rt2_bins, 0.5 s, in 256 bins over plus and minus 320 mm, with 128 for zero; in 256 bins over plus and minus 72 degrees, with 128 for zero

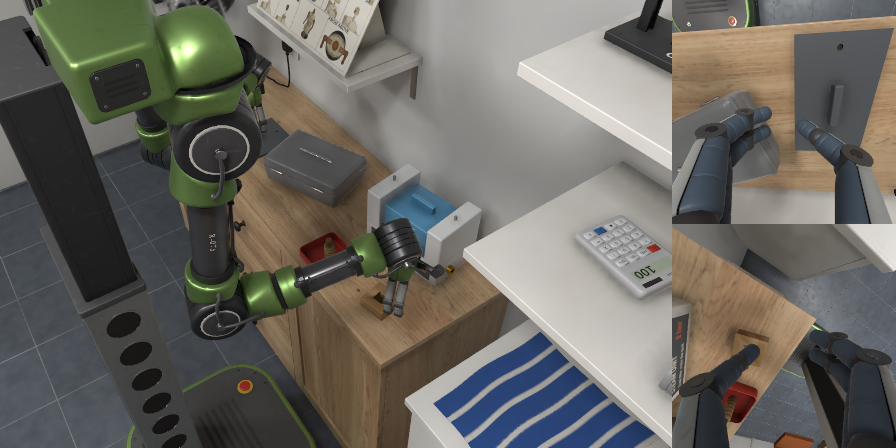R 405 -266 142, -6 -4 -100, -80 -60 7, 54, tips 0 -36 145, 12 36 146, -12 35 146. L 447 469 124, -1 -8 -100, 13 99 -8, 27, tips 0 23 146, 12 -22 147, -12 -22 147. Base. Camera -162 -921 1232, 38 60 -71, 84 -55 -2

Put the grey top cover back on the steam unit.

0 128 128 128 128 128 128 147 128 128 128 128 128 128 128 128 128 132 151 117 128 128 135 200 128 128 128 128 128 128 128 128 128 128 128 128
